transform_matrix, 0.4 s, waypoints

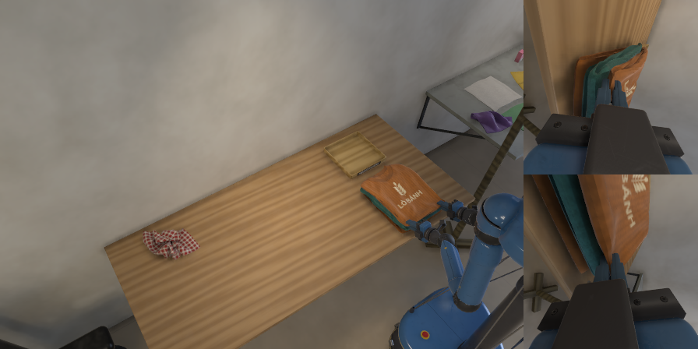R 443 -119 879, 89 0 -46, 46 0 89, 7. L 444 94 879, 89 -1 -46, 46 -1 89, 7. Base. Camera -229 1313 2741, 56 -32 -77, -53 -85 -3
right matrix: 0.005 0.463 0.886 0.443 1.000 -0.001 -0.005 -0.119 -0.002 0.886 -0.463 0.879; gripper: 0.007
left matrix: 0.011 0.464 0.886 0.444 1.000 -0.006 -0.009 0.094 0.001 0.886 -0.464 0.879; gripper: 0.007
base: 0.000 0.000 0.000

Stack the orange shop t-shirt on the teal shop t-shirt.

right matrix: 0.004 0.463 0.886 0.445 1.000 0.000 -0.005 -0.119 -0.002 0.886 -0.463 0.884; gripper: 0.031
left matrix: 0.002 0.464 0.886 0.446 1.000 -0.002 -0.001 0.095 0.001 0.886 -0.464 0.883; gripper: 0.031
